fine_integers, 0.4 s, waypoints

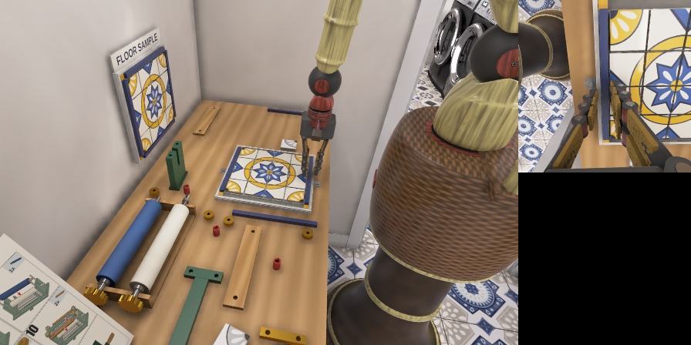R 387 -2 55, 0 0 -100, 98 19 0, 20. Base. Camera 283 794 646, 25 -75 -62, -94 -34 3
38663,-152,5530,-19989,-24220,73,2033,0,0,0

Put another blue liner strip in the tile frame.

42745,-12764,7401,-13989,-28062,-34,2433,1,5,2
